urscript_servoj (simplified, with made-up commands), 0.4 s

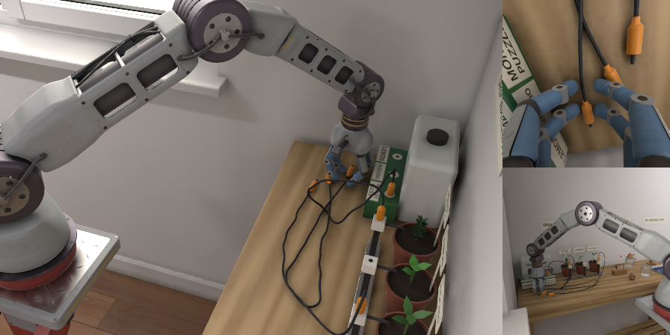R joints 46 58 69 0 52 -123, 764 -507 15, 1 -1 -100, 23 97 -1, 19, tips 18 -17 146, 18 17 147, -18 17 146, -18 -17 147. Torso joints 434. Base. Camera -199 -598 809, 73 25 -63, 33 -95 0
servoj([0.7993, 1.0157, 1.2066, -0.0010, 0.9106, -2.1415])
rq_move(217)
set_thumb([0.018, -0.017, 0.146])
set_index([0.018, 0.017, 0.147])
set_middle([-0.018, 0.017, 0.146])
set_ring([-0.018, -0.017, 0.147])
set_torso([0.434])
set_base([0.000, 0.000, 0.0000])

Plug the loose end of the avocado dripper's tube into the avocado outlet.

servoj([0.7970, 1.0304, 1.1741, -0.0159, 0.9500, -2.2554])
set_index([0.018, 0.018, 0.147])
set_middle([-0.018, 0.018, 0.146])
